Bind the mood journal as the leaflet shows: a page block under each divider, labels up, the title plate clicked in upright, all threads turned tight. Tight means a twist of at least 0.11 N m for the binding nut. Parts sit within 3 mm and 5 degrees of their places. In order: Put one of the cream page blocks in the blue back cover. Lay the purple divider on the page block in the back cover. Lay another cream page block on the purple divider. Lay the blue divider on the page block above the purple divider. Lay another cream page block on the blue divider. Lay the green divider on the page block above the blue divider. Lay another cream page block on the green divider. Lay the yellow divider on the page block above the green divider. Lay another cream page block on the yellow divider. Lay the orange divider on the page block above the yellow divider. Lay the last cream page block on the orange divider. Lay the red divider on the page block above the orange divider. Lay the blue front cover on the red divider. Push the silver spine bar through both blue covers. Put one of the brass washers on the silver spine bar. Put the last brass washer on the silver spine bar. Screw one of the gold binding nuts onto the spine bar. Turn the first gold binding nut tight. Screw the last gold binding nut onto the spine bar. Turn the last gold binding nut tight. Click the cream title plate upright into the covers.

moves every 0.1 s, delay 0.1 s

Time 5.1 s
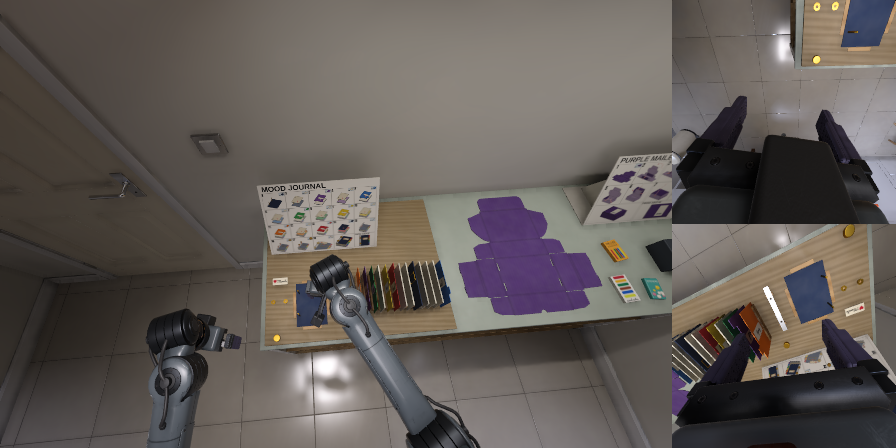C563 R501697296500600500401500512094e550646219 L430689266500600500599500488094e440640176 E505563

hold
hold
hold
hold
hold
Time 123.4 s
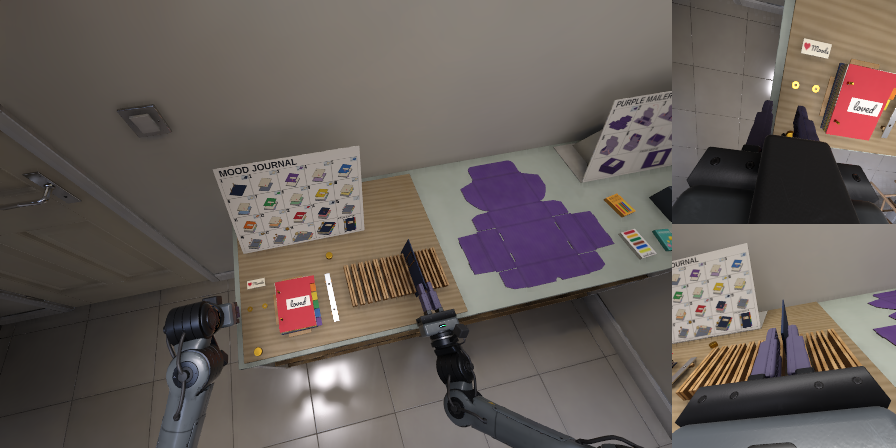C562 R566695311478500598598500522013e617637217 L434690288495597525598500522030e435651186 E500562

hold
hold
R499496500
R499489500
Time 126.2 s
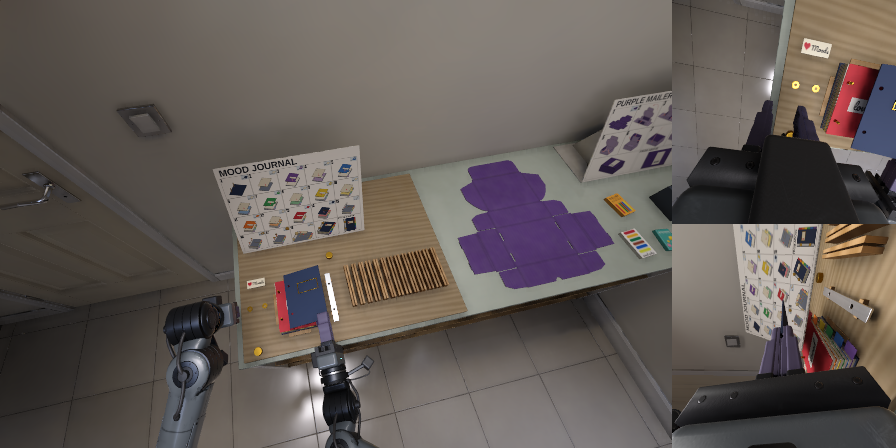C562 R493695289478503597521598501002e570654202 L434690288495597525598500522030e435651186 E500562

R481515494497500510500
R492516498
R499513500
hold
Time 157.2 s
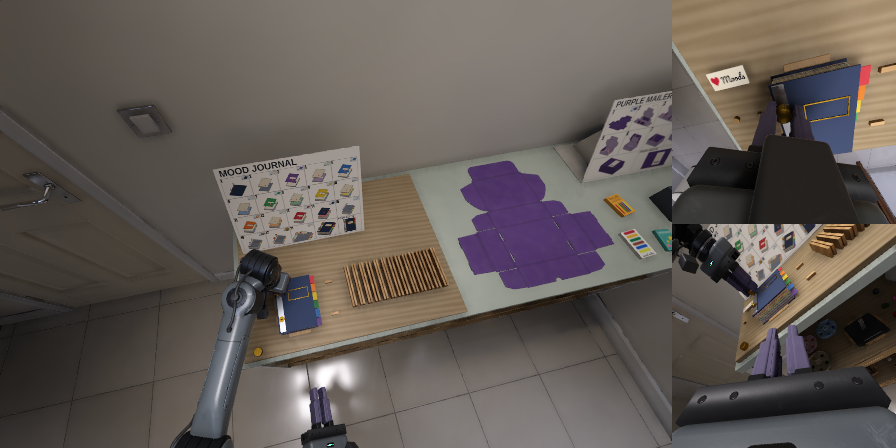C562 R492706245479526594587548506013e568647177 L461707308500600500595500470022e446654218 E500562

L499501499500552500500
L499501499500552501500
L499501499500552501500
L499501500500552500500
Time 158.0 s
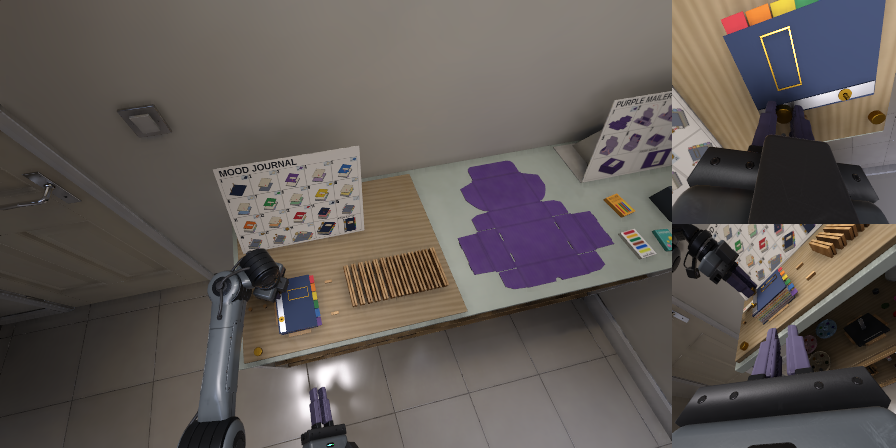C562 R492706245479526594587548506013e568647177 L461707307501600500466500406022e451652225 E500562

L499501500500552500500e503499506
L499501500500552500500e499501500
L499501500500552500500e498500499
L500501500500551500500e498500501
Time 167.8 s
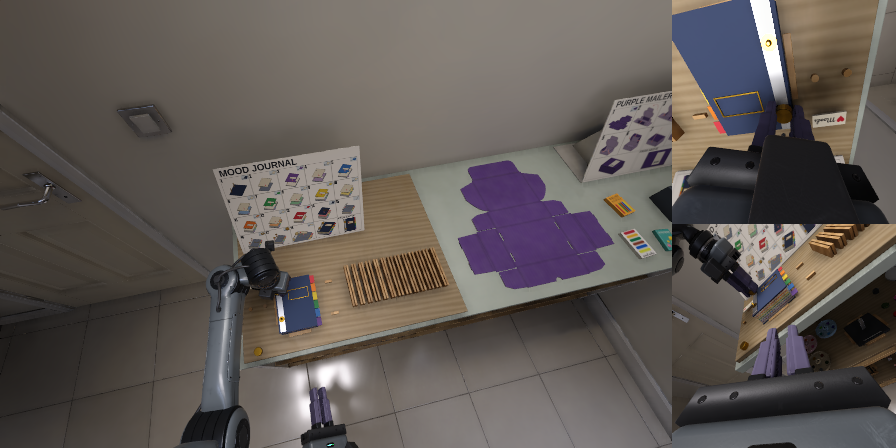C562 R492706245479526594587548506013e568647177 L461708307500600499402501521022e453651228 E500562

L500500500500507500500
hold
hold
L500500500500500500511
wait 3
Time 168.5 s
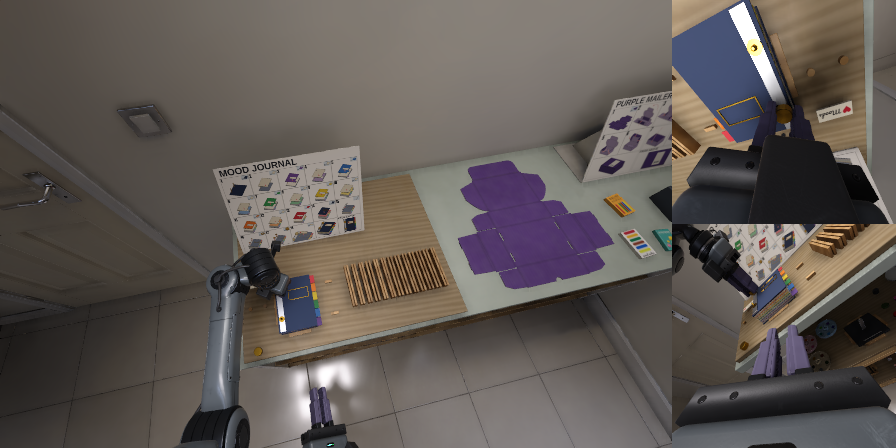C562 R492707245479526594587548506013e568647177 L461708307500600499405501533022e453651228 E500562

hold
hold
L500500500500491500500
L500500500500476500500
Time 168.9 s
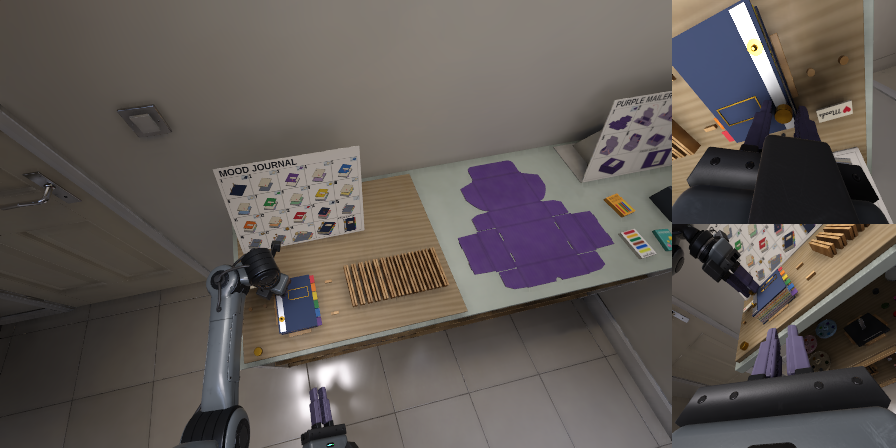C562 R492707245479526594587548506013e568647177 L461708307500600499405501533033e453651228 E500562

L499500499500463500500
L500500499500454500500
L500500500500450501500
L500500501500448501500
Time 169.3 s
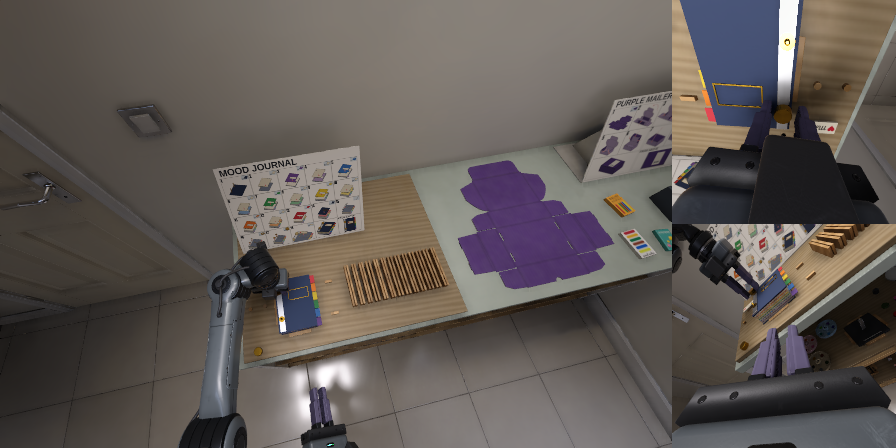C562 R492707245479526594587548506013e568647177 L461708307501600499402501481033e451652225 E500562

L500500501501448500500
L500500500501448500500
L500500499500448500500
L500500500500448500500
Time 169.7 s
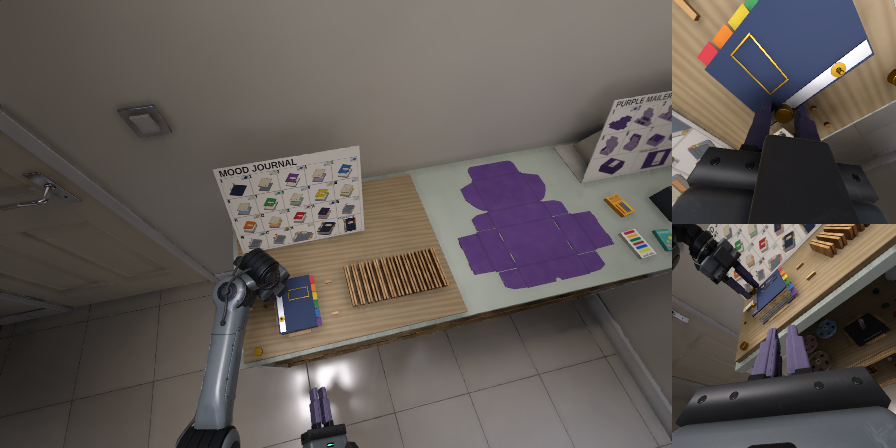C562 R492707245479526594587548506013e568647177 L461708307501600500446500416033e449653221 E500562

L500500500500448500500
L500500500500448500500
L500500500500449500500
L500500500500449501500
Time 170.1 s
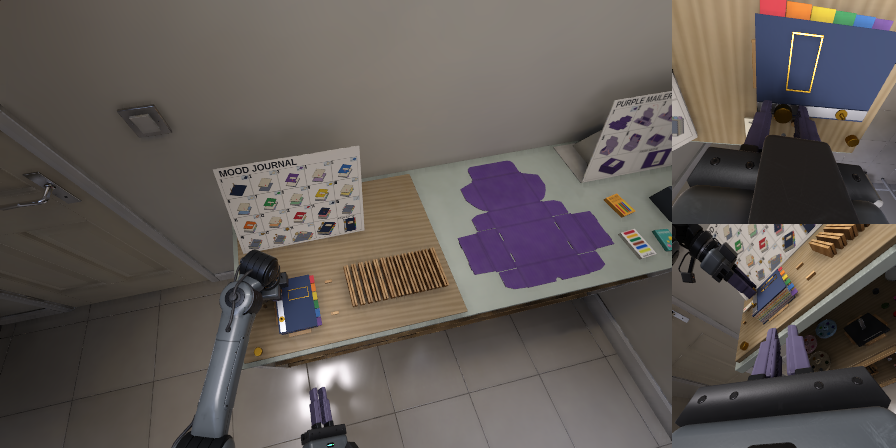C562 R492707245479526594587548506013e568647177 L461708307501600500523500403033e447654218 E500562

L500500500500448501500
L500500501500448500500
L500500501500448500500
L500500500500448500500
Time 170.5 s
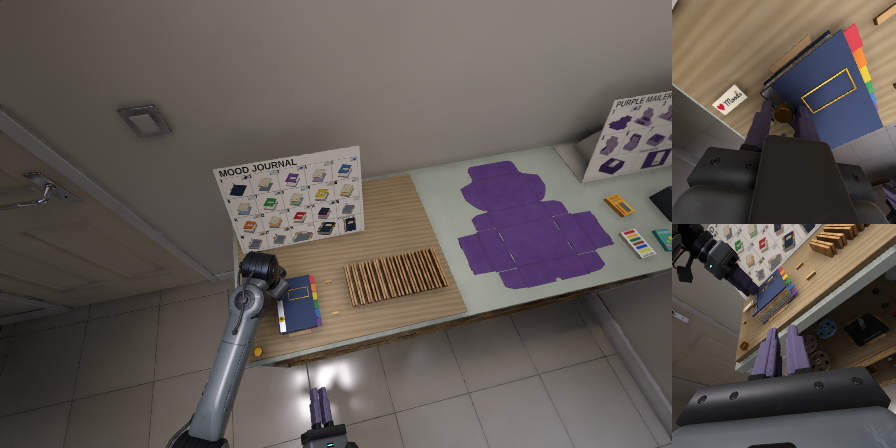C562 R492707245479526594587548506013e568647177 L461708307500600500586500449033e444654218 E500562

L500500500500448500500
L500500500500448500500
L500500500500449500500
L500500500500449500500
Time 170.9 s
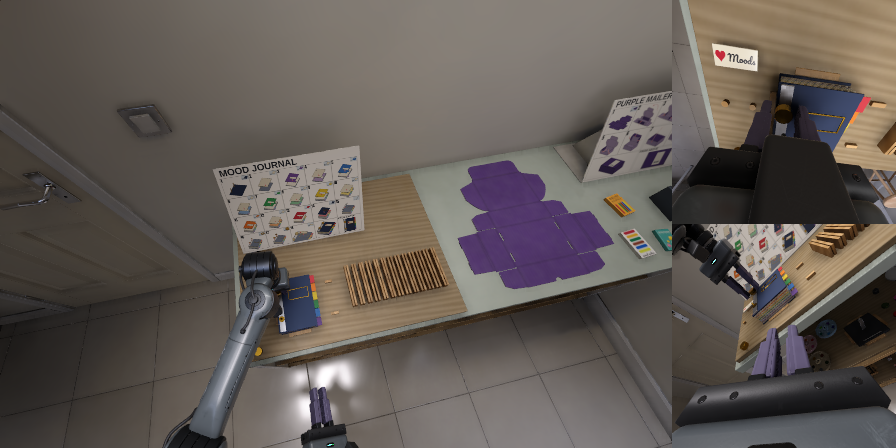C562 R492706245479526594587548506013e568647177 L461708308500600500596500527033e443653220 E500562

L500500500500448500500
L500500500500448500500
L500500499500448500500
L500500500499448500500
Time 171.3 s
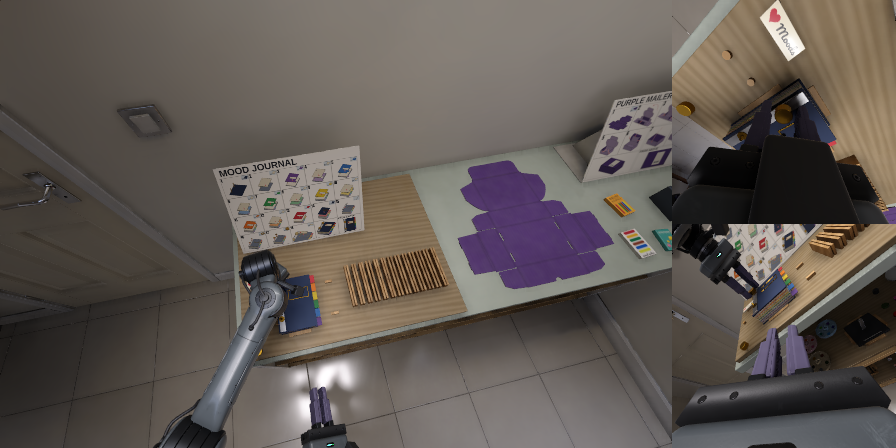C562 R492706245479526594587548506013e568647177 L461708307500600500547500588033e442653223 E500562

L500500500499448500500
L500500500500448501500
L500500500500448501500
L500500500500448500500e499500504
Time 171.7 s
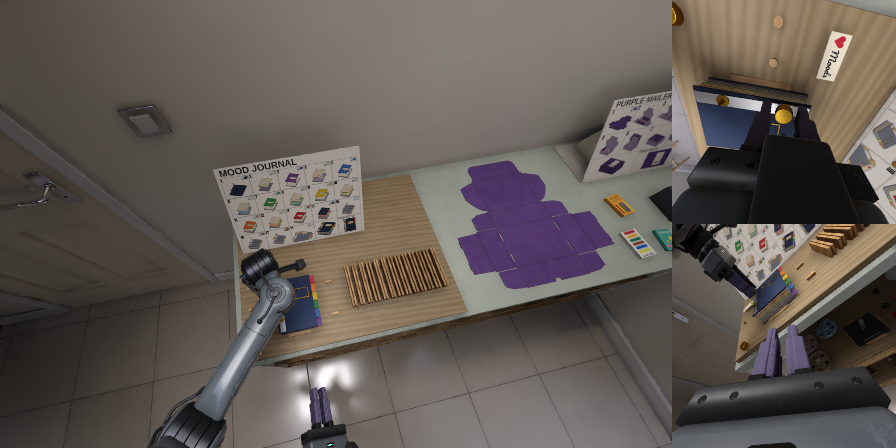C562 R492706245479526594587548506013e568647177 L461708307500600500469500595033e441652228 E500562

L500500500500449500500e500501498
L500500499500449500500e500500499
L500500500500451500500e501500500
L500500501500458500500e501500499
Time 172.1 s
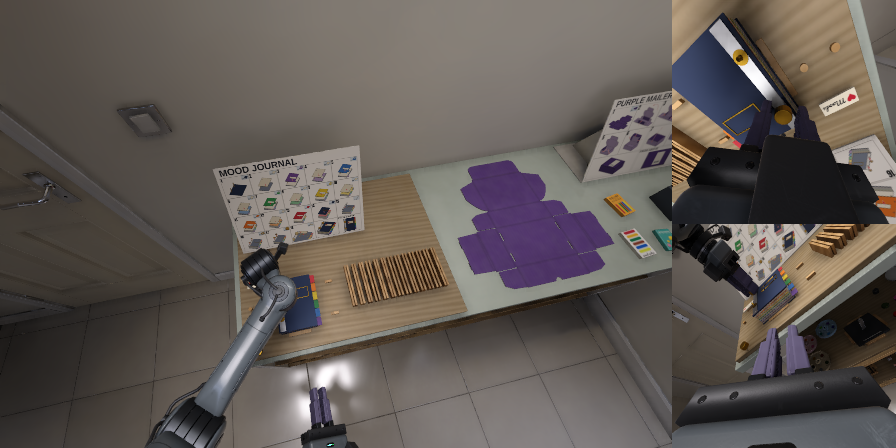C562 R492706245479526594587548506013e568647177 L460708307500600500410500544033e441651230 E500562

L500500500500471500500
L500500499500487500500
hold
L500500500500500500500
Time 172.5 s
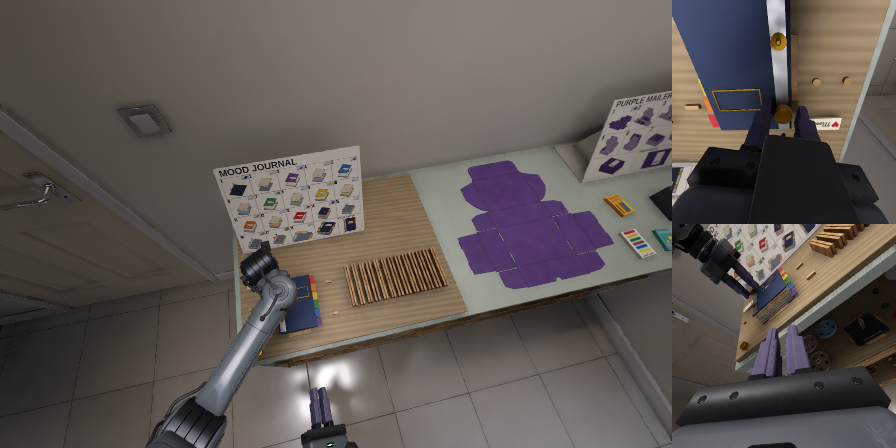C562 R492706245479526594587548506013e568647177 L460708307500600500400500500033e441651230 E500562

hold
L500500500500500500495
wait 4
L500500500500500500495
hold
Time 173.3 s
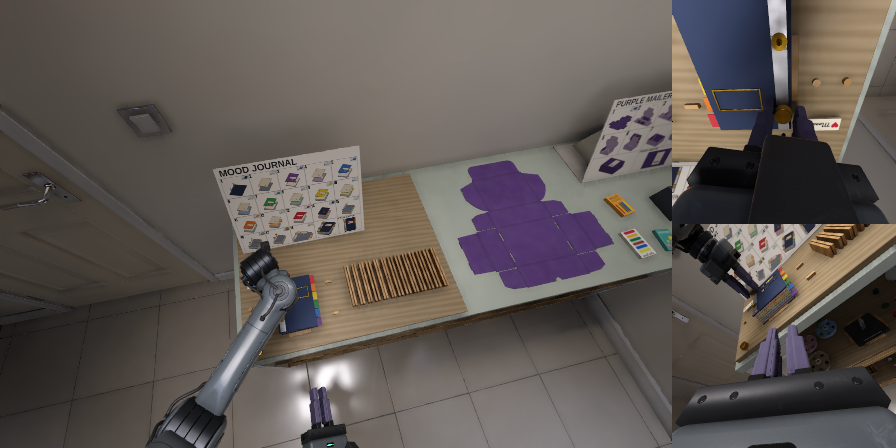C562 R492706245479526594587548506013e568647177 L460708307500600500400500500028e441651230 E500562

L500500500500500500495
hold
L500500500500500500495
L500500500500509500500
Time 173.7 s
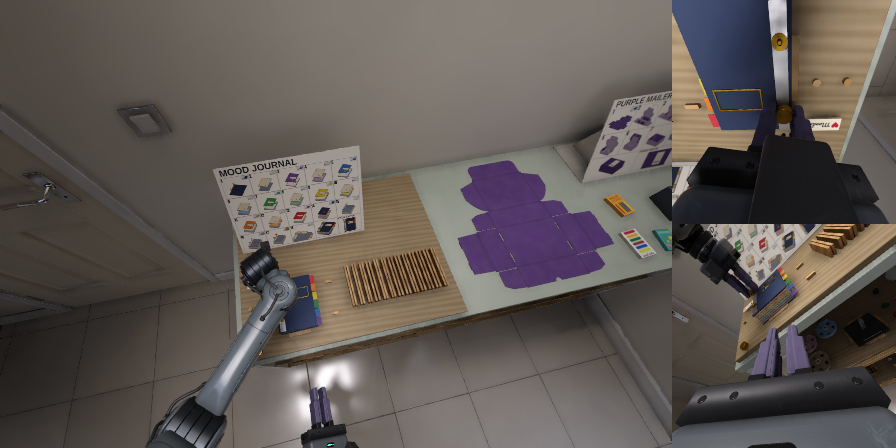C562 R492706245479526594587548506013e568647177 L461708307500600500400500500023e441651230 E500562

L500500500500524500504
L500500500500537500500
L500500500500546500500
L500500500500550500500
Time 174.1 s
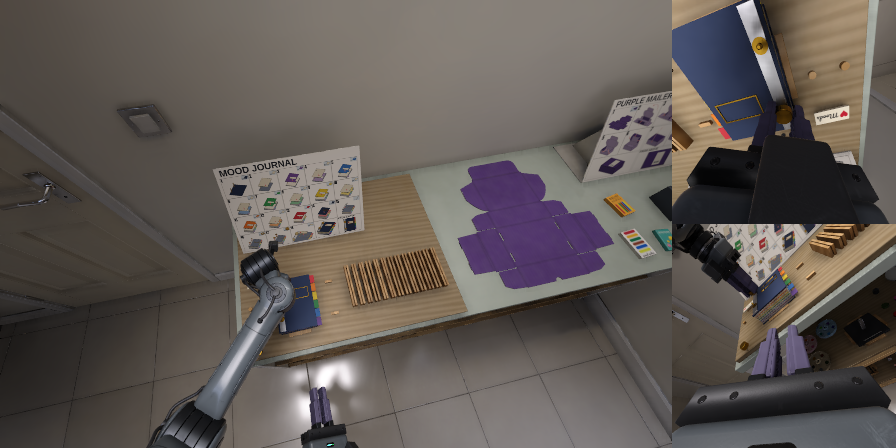C562 R492706245479526594587548506013e568647177 L460708307500600500409500542022e441652226 E500562

L500500500500552500500
L500500500500552500500
L500500500500552500500
L500500500500552500500
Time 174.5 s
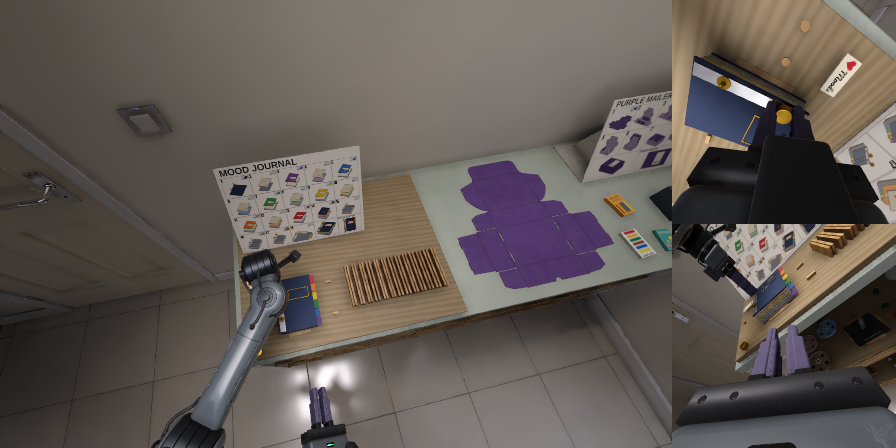C562 R492706245479526594587548506013e568647177 L460708307500600500466500594022e442653222 E500562

L500500500500552500500
L501500499500552500500
L501500499500552500500
L500500500500552500500
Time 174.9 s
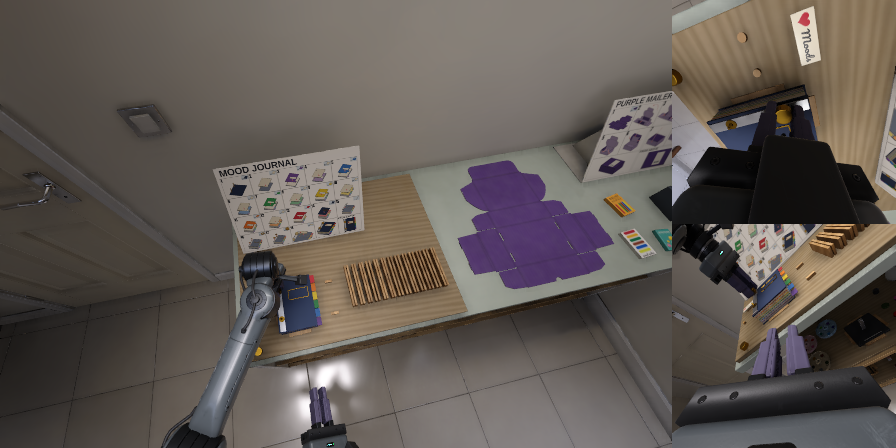C562 R492706245479526594587548506013e568647177 L460708307499600500536500593022e442653220 E500562

L500500499499552500500
L500500499500552500500
L500500499500552500500
L500500499499552500500
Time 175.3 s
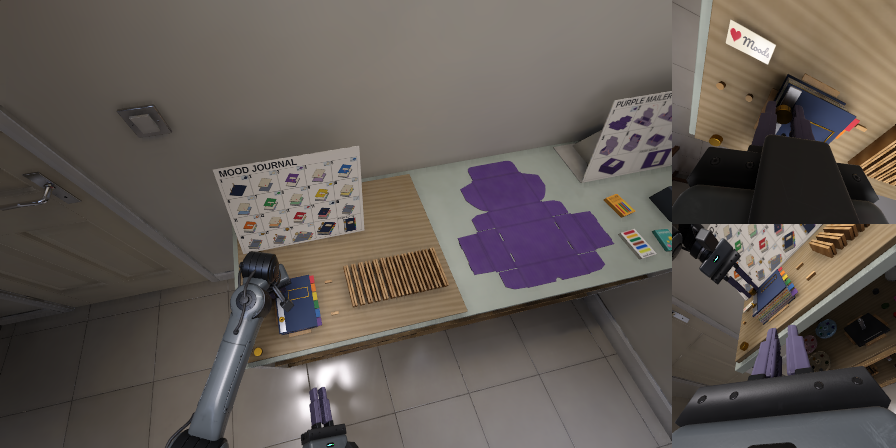C562 R492706245479526594587548506013e568647177 L461708308500600501592500539022e444654218 E500562

L500500499499551500500
L500500499500552500500
L499500499500552500500
L499500499500551500500
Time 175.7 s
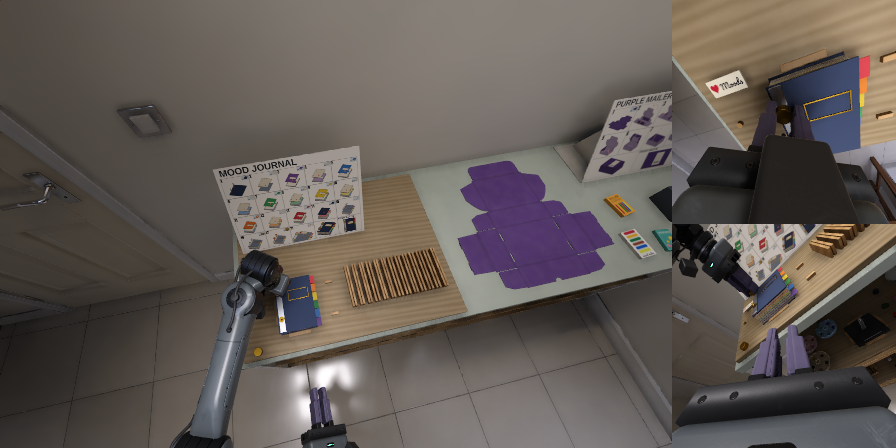C562 R492706245479526594587548506013e568647177 L461708308500600501592500460022e446654218 E500562

L500500499500552500500
L500500500500552501500
L500500500500552501500
L499500500500552500500
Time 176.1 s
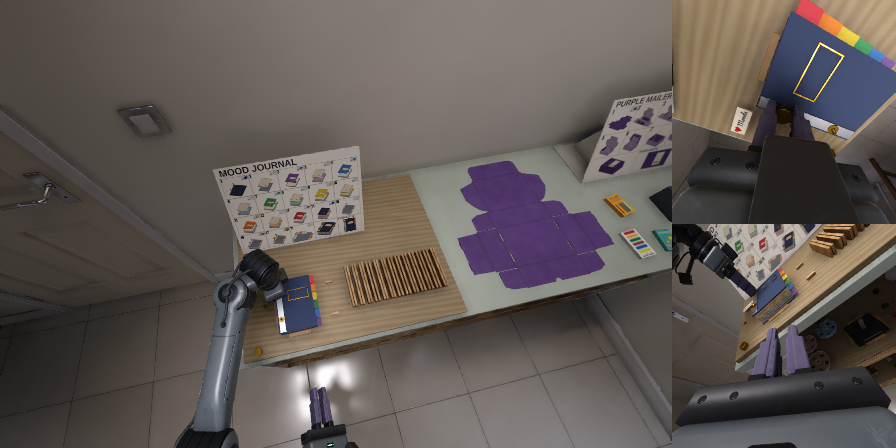C562 R492706245479526594587548506013e568647177 L461708307500600500526500403022e449653222 E500562

L499500500500552500500e507498513
L499500500500552500500
L499500500500552500500
L500500500500552500500e501498506
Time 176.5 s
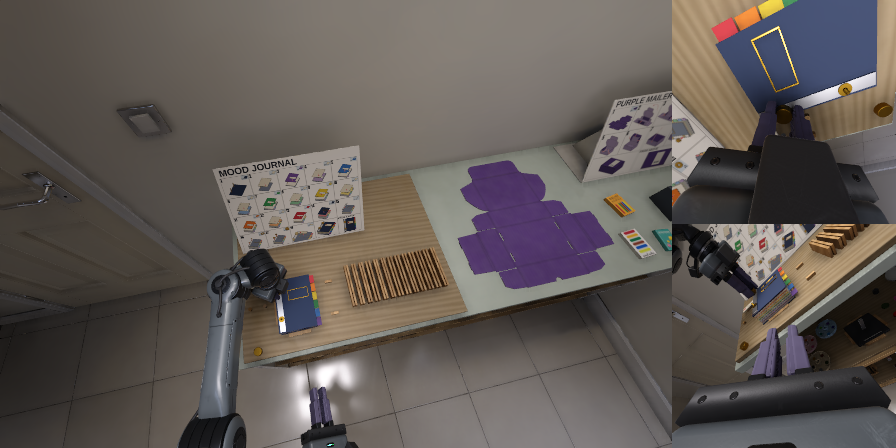C562 R492706245479526594587548506013e568647177 L461708307501600500457500410022e452652226 E500562

R500500500 L500500501500552500500e499500501
L500500501500552500500e499500500
L500500501500552500500e499501500
L500500501501548500500
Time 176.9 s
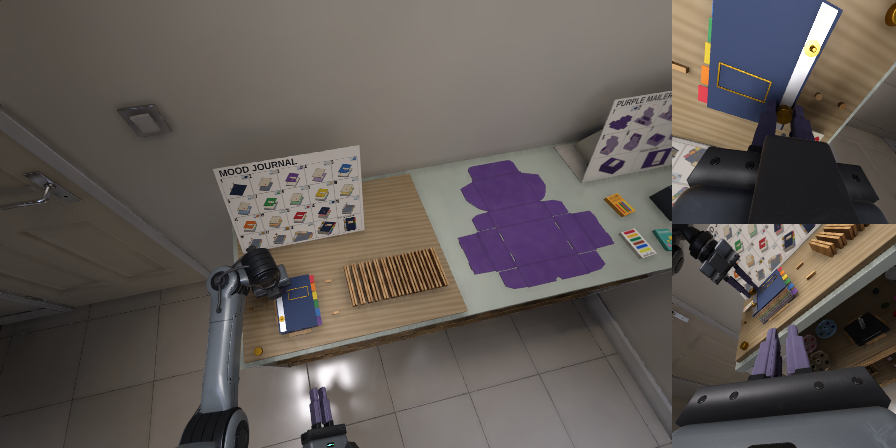C562 R492706245479526594587548506013e569647177 L461708307500600499402500479022e452652228 E500562

L500500500501542500500e500500501
L500500500500530500500
L500500500500513500500
hold
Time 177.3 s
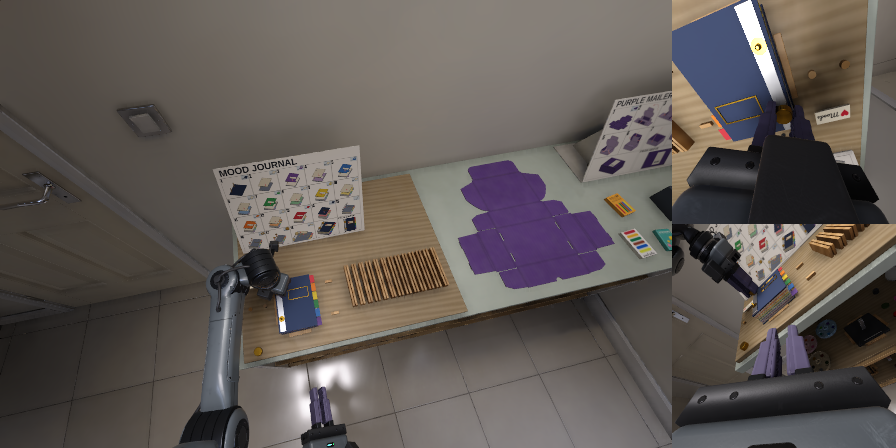C562 R492706245479526594587548506013e569647177 L461708307500600500405500530022e453651228 E500562

hold
L500500500500500500511
hold
hold
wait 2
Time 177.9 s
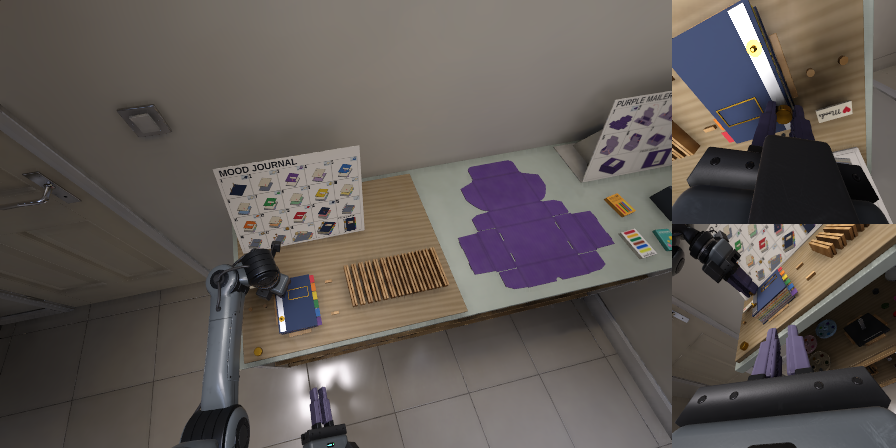C562 R492706245479526594587548506013e569647177 L460708307500600500405500533026e453651228 E500562

hold
L500500500500491500500
L500500500500476500500
L500500500500463500500
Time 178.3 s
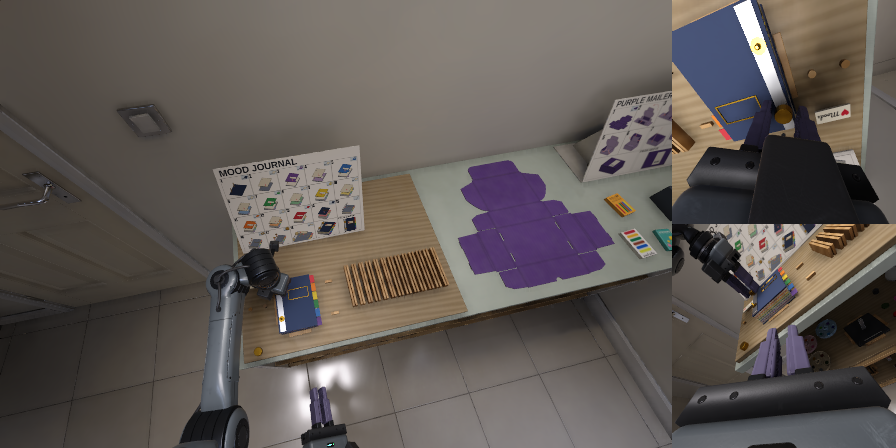C562 R492706245479526594587548506013e569647177 L461708307500600500402500522033e452651228 E500562

L500500500500454500500
L500500500500450500500
L500500500500448500500
L500500500500448500500
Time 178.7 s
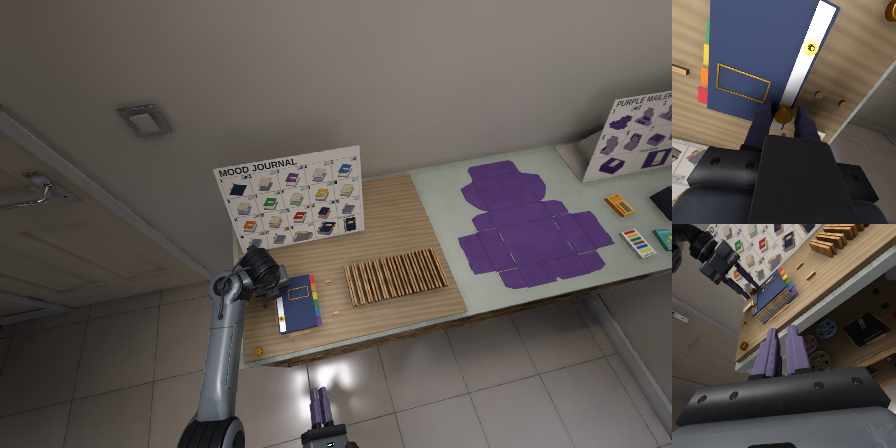C562 R492706245479526594587548506013e569647177 L461708307500600499412500453033e451652224 E500562

L500500500500448500500
L500500500500448500500
L500500500500448501500
L500500500500448501500
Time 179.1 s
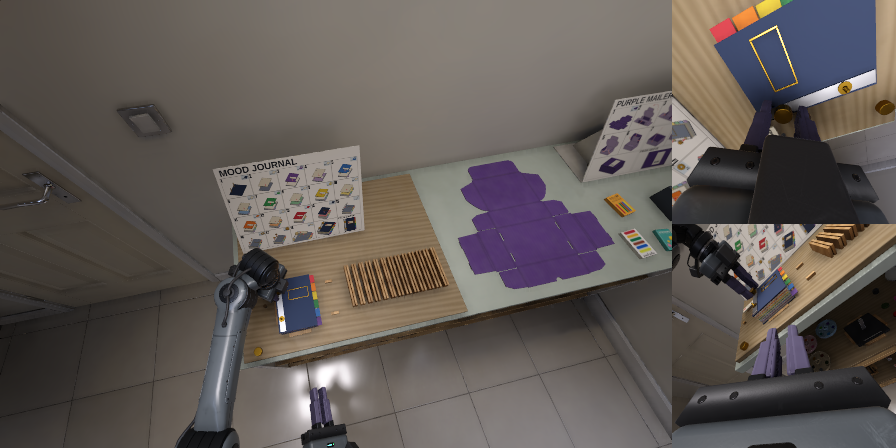C562 R492706245479526594587548506013e569647177 L461708308501600500473500404033e449653220 E500562

L500500500501448500500
L500500500501449500500
L500500500500449500500
L500500500500448500500
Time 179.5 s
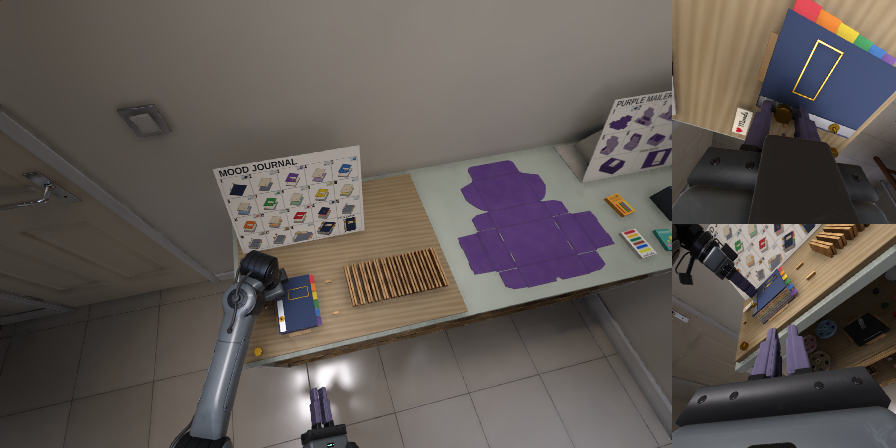C562 R492706245479526594587548506013e569647177 L461708307500600501559500419033e446654218 E500562

L500500500500448500500
L500500500500448500500
L500500500500448500500
L500500500500448500500
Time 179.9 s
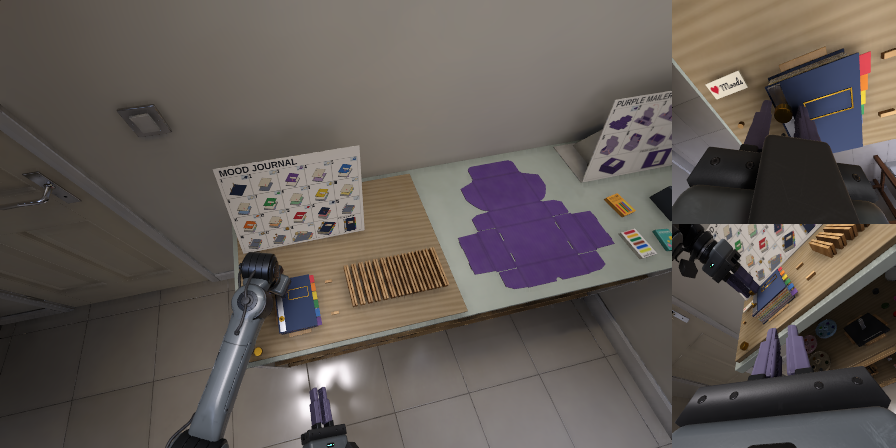C562 R492706245479526594587548506013e569647177 L461708307500600501599500487033e443654218 E500562

L500500500500448500500
L500500500500448500500
L500500500500448500500
L500500500500448500500
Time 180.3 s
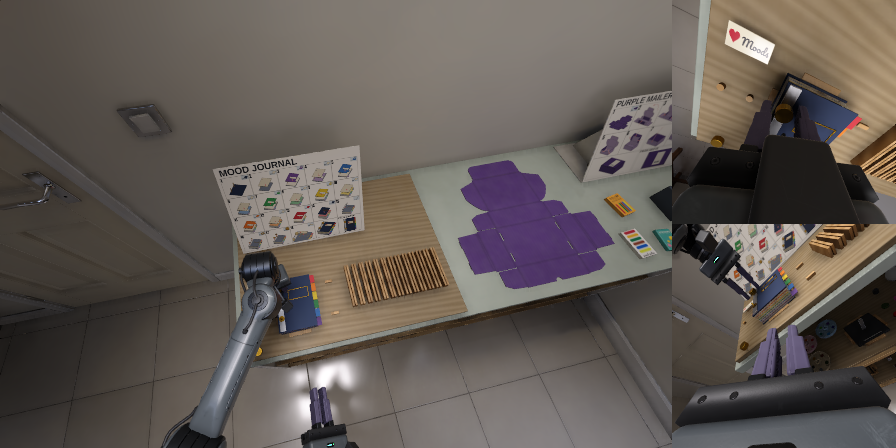C562 R492706245479526594587548506013e569647177 L461708307500600500584500555033e442653220 E500562

L500500500500448500500
L500500500500449500500e498497515
L500500500499448500500
L500499501499448500500
